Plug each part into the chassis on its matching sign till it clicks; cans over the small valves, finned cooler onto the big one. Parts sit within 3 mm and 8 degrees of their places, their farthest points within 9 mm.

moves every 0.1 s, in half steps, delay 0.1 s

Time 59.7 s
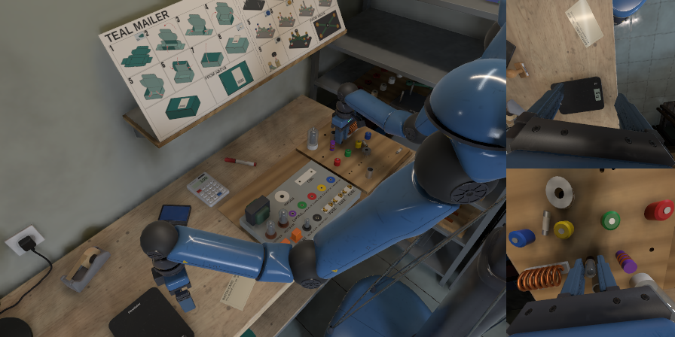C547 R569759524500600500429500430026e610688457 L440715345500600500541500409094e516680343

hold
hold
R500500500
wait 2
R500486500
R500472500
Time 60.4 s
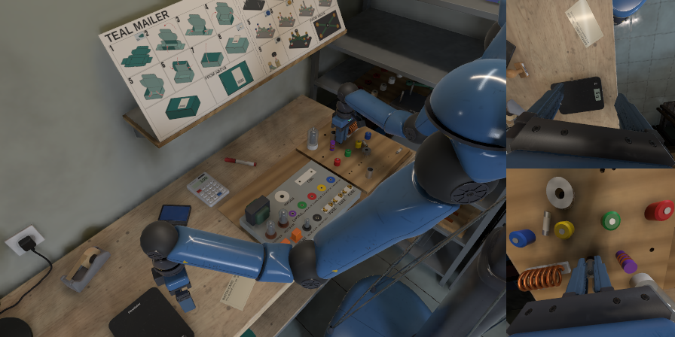C547 R569759524500600500429500430016e611688457 L440715345500600500541500409094e516680343

R500454498
R499442494
R492442479
R486448457
R476458430
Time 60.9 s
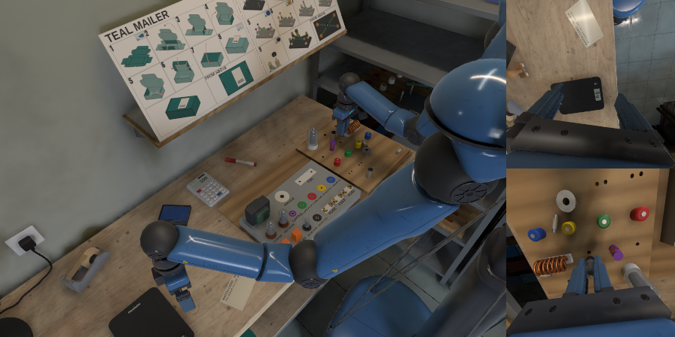C547 R567745521500600500429500430016e612690453 L440715345500600500541500409094e516680343

R467466409
R463476395
R461484388
R460490384
R460496384
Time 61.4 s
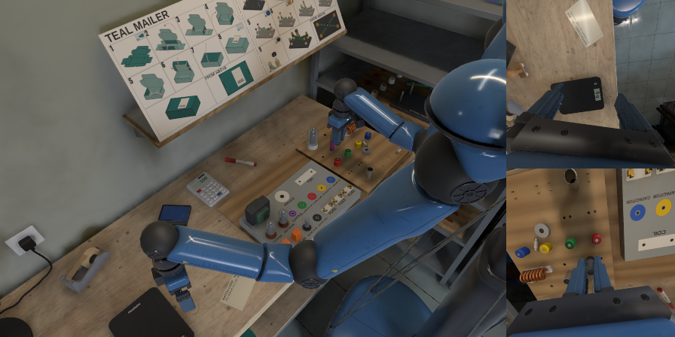C547 R558738494500600500429501430016e616693439 L440715345500600500541500409094e516680343

R460500384
R460502384
R460506384
R460510384
R458512384
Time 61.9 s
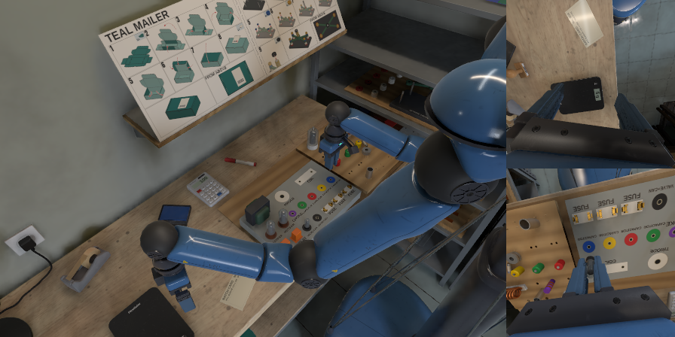C547 R547738462500600501429501430016e619694432 L440715345500600500541500409094e516680343

R459514386
R461516392
R464520401
R471522419
R477522438
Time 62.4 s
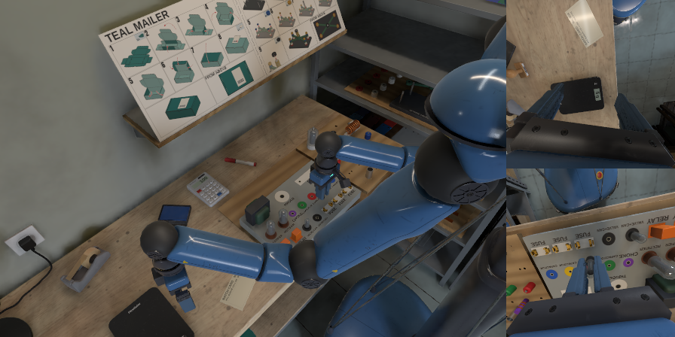C547 R537743433500600500429501430016e615694429 L440715345500600500541500409094e516680343

R485518463
R494516481
R499510492
hold
hold
